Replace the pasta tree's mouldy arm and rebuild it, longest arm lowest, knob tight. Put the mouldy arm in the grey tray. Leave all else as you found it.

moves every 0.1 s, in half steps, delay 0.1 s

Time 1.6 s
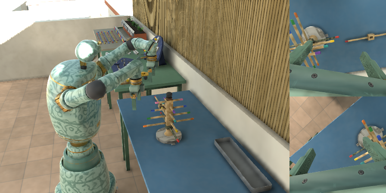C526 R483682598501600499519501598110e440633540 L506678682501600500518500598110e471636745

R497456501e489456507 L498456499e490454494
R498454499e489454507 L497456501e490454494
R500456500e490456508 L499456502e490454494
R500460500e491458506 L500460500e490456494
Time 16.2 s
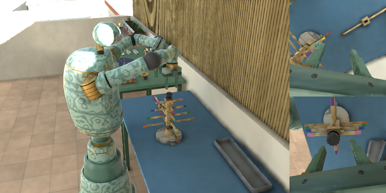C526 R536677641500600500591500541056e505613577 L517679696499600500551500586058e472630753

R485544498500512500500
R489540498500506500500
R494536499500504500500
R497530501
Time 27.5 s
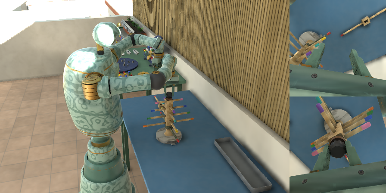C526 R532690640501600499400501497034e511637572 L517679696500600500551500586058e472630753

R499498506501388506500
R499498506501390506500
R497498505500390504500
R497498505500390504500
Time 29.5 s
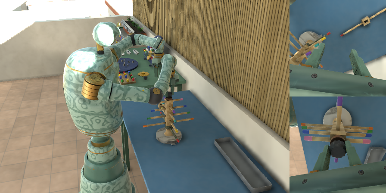C526 R532689640501600500587499550034e507660577 L517679696499600500551500586058e472630753

R498454499499504502500
R493448489500510500500
R486456477501518498490 L494498494
R475476464500528500465 L497498477501502498500
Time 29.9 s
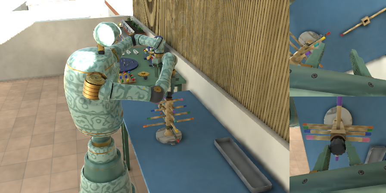C526 R532687640500600500588500547035e508657575 L518680697499600500551501586058e472630753

R463494449499536502500 L500496458
R488494488501500498500 L486492496501498498500 B500500500
hold
L484496518498500499500
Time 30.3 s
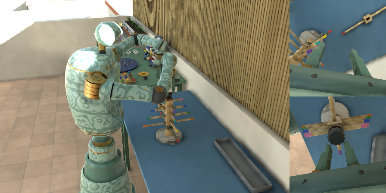C526 R534685634503600501594496534026e509655570 L520680693499600501551500586058e475629752

hold
hold
hold
hold
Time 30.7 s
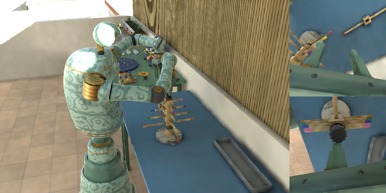C526 R533685633504600499593497538000e509654570 L518679694499600500551500586058e473630752

hold
R485482533509498508522
R482472536511500509540
R480466551511500509530
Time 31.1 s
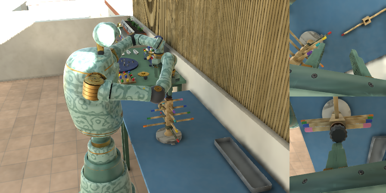C526 R533685633502600498592499538014e510654570 L518679694499600500551500586058e473630753

R482472548507500504515
R493490531505500503500
R499500521
R501500514
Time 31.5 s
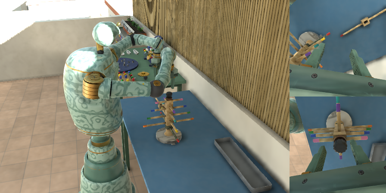C526 R530680643498600503592501539055e509650577 L517679696500600500551500586058e472630753

R498498508
R496498502
hold
hold
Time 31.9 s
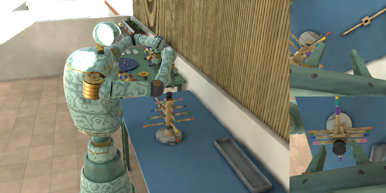C526 R530680645498600503592501538055e509651579 L517679696500600500551500586058e473630753

hold
hold
hold
L500498500
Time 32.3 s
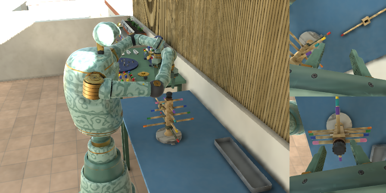C526 R530680645498600503592501538055e509651579 L517679696500600500551500586058e473630753

R498498499
hold
hold
hold
R501502494498508499500
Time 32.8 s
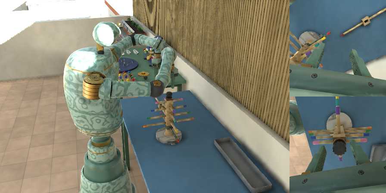C526 R530680645498600503592501538055e509651579 L517679696500600500551500586058e473630753

R505506489497518498500
R505510484497526498500
R507512481495528497500
R505510484497524498500
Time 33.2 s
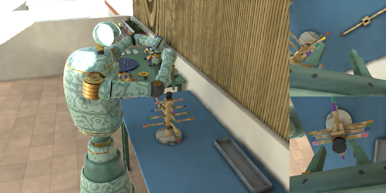C526 R531682642499600501597501524055e509650577 L517679696500600500551500586058e473630753

R503506488497524498500
R501504494498554499500
R499504497499588497500e504480490
R498502499499604497500
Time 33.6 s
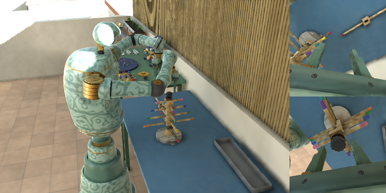C526 R532684640500600499600500491055e510648574 L517679696500600500551500586058e473630753

R497502501501608498500
R500502500501608498500
R500502500501606498500
R498502499499608497500
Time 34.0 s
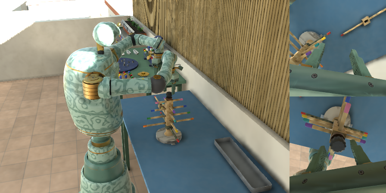C526 R532685640500600500562500422055e511642572 L517679696500600500551500586058e473630753

R498502499498608499500
R500502500498606499500
R500502500499608497500
R498502499499606497500
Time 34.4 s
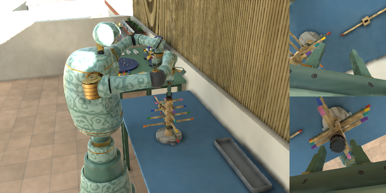C526 R532685640500600499486499401055e511634572 L517679696500600500551500586058e473630753

R498502499501606498500
R498502499501608498500
R500502500499608497500
R498502499498608499500
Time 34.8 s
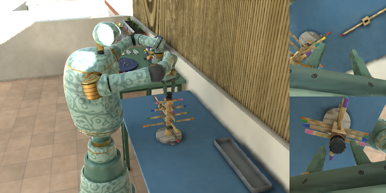C526 R532686640500600500418500442055e510626572 L517679696500600500551500586058e473630753

R498502499498608499500
R500502500499608497500
R500502500499608497500
R498502499499608497500
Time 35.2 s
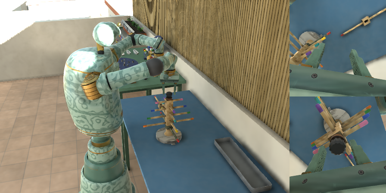C526 R532687641500600500402500519055e508619574 L517679696500600500551500586058e473630753

R497504501498608499500
R500504500498608499500e491482511
R500502500499608497500e499498502
R500502500499608497500e500502496
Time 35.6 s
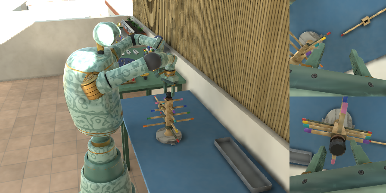C526 R532688641500600500447500585055e505613577 L517679696500600500551500586058e473630753

R500502500499608497500e503506499
R500502500499608497500e499498502
R497504501499608497500e499498502
R497502501499606497500e500500500
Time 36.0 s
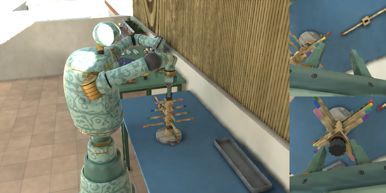C526 R533689641500600500525500597055e506614577 L517679696500600500551500586058e473630753

R500502500499608497500
R500502500499608497500
R498502499499600497500
R500500500498564499500
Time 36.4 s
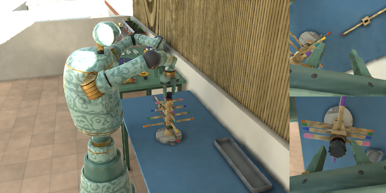C526 R533689641501600500587500549055e504611579 L517679696500600500551500586058e473629753

R500500500500522500500
hold
R498498499500500500490
R498498499500500500500
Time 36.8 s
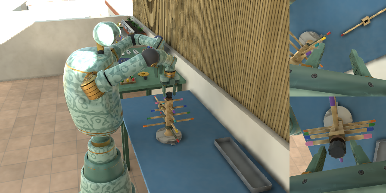C526 R533690641500600500595500532055e503609580 L517679696500600500551500586058e473629753

hold
hold
R500500500500500500460
R500500500500500500460
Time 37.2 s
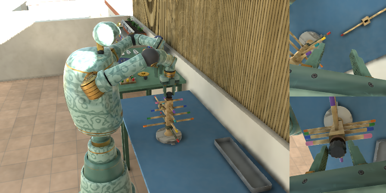C526 R532689641500600500595500532035e503609580 L517679696500600500551500586058e473629753

R500500500500500500490
R500500500500500500490
R500500500500492500490
R500500500500454500500
R500500500502414501500
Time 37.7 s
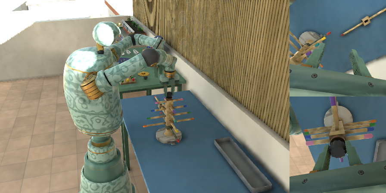C526 R532689641500600500594500534034e503609580 L517679696500600500551500586058e473629753

R500500500501396503500
R500500500502392504500
R499500502502392504500
R499500502501390503500
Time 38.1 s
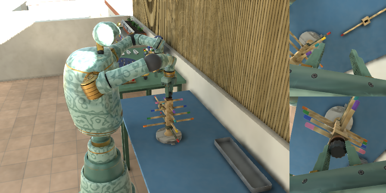C526 R532689641501600500549499587034e506616576 L517679696500600500551500586058e473630753

R499500502501392503500
R499500502500392504500
R499500502500392504500
R499500502501392503500
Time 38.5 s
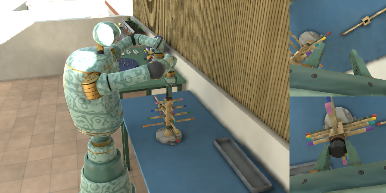C526 R532689640501600500471500596034e509624573 L517679696500600500551500586058e473629753

R499500502502392504500
R498500503501390506500
R498500503501390506500
R498500503502392504500
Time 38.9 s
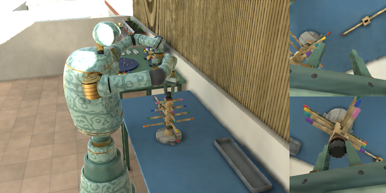C526 R532689640501600500411501545034e510632571 L517679696500600500551500586058e473629753

R498500503502392504500
R498500503501390506500
R498500503501390506500
R496502502500392504500
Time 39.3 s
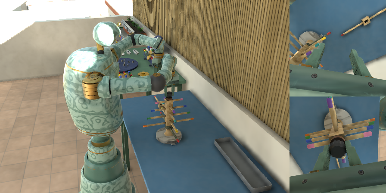C526 R532689640501600500406501467034e511640571 L517679696500600500551500586058e473629753

R496500502500390504500
R496500502499390506500
R496500502498392503500
R496500502498392503500
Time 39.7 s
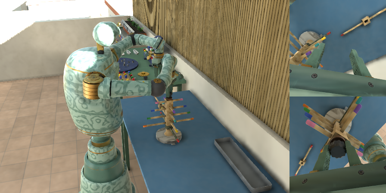C526 R533689640501600501459501409034e510647572 L518679696500600500551500586058e473630753

R496500502498390503500
R496500502498390503500
R496500502499392502500
R496500502499390502500e498512508
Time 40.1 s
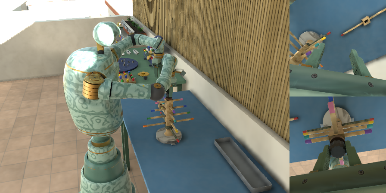C526 R532689640500600500538500407034e509653574 L518679696500600500551500586058e473629753

R496500502499392502500e501502503
R497500501499392502500e499502502
R497502501498392503500e499500502
R497500501498392503500
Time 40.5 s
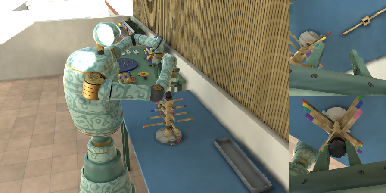C526 R532689640501600500593499463034e509656575 L517679696500600500551500586058e473630753

R497500501498392503500
R497500501501398503500
R497500501501438503500
R497500501499476502500
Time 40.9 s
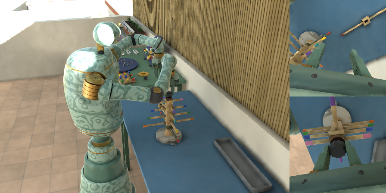C526 R532689640501600500592499540034e508659576 L517679696500600500551500586058e473630753

hold
hold
R497500501499502502514
hold
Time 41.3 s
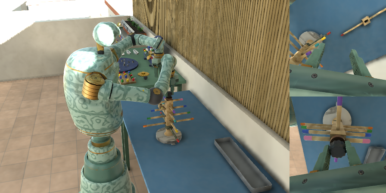C526 R532689640501600500587499550034e507660577 L517679696500600500551500586058e473630753

hold
R500500500
R500500500500506500500
R498500499500544500500
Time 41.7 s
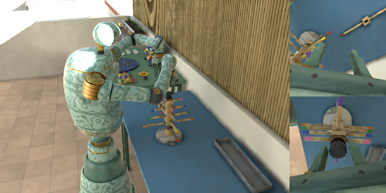C526 R532690640501600500587499549048e507660577 L517679696500600500551500586058e473630753

R498498499500586500500
R499498497501604498500
R499498497501608498500e508470486
R501498498501608498500
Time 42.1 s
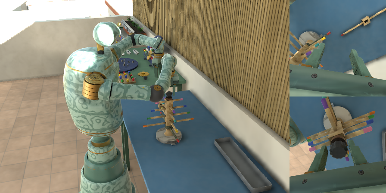C526 R532690640500600500600500499048e509655575 L517679696500600500551500586058e473630753

R500500500498608499500
R498500499498606499500
R498498499501608498500
R498498499501608498500
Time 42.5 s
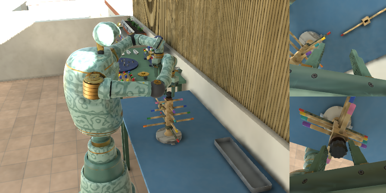C526 R532690640500600499568499427048e510647573 L517679696500600500551500586058e473630753

R498498499499608497500
R500498500499608497500e501470498
R499500502501608498500
R498500499500608500500
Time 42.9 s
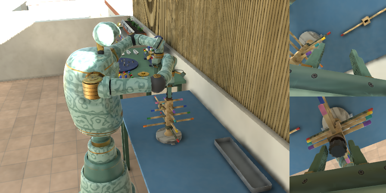C526 R532689640500600500494500400048e511640571 L517679696500600500551500586058e473630753

R499498497498606499500
R500498500499606497500
R499498502499606497500
R498498499498608499500
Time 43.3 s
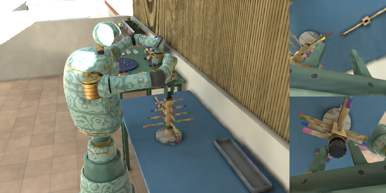C526 R532689640500600500424500435048e511632571 L517679696500600500551500586058e473630753

R498498499498608499500
R498498499499606497500
R500498500499606497500
R500498500501608498500
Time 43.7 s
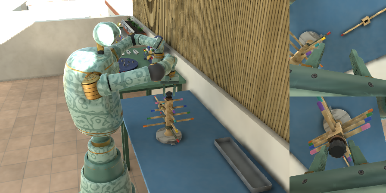C526 R532689640500600500401500511048e509624573 L517679696500600500551500586058e473630753

R500498500501608498500
R498500499499606497500
R498500499498608499500
R499498502498606499500e490478513
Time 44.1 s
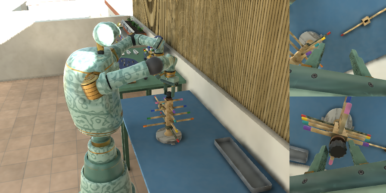C526 R532689641500600500439500579048e507617575 L517679696500600500551500586058e473630753

R500498500499608497500e497492505
R500498500499608497500e500500500
R500498500499606497500e500500500
R499498502499606497500e498496503
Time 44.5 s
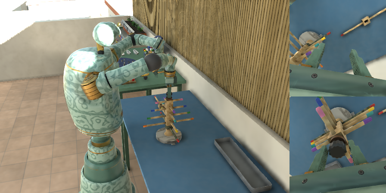C526 R533689641500600500516500599048e506614576 L517679696500600500551500586058e473630753

R497500501499608497500
R498500499499606497500
R500498500499600497500
R500498500500564500500
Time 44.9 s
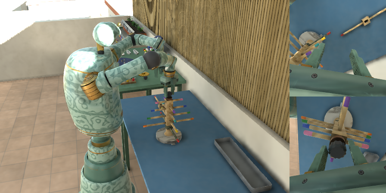C526 R532689641501600500582500558048e504611579 L517679696500600500551500586058e473630753

R500498500500522500500
hold
R498498499500500500460
R498498499500500500460
